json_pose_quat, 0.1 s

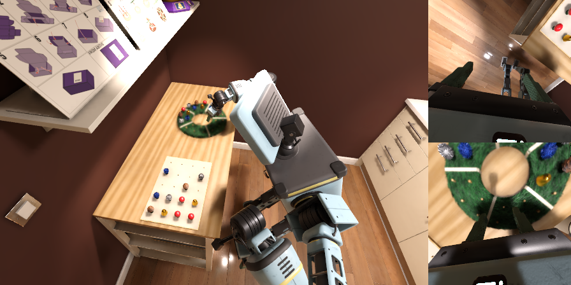R 306 -585 941, 21 -27 -94, -77 -64 1, 56. L 364 278 1104, 1 0 -100, 0 -100 0, 110. Base. Camera 499 458 1837, -14 -66 -73, -98 18 3
{"right": {"position": [0.306, -0.585, 0.941], "rotation": [0.080, 0.893, -0.415, 0.156], "gripper": 0.056}, "left": {"position": [0.364, 0.278, 1.104], "rotation": [0.000, 1.000, 0.000, 0.004], "gripper": 0.110}, "base": [0.000, 0.000, 0.000]}

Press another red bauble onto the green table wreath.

{"right": {"position": [0.329, -0.535, 0.941], "rotation": [0.070, 0.916, -0.360, 0.161]}}
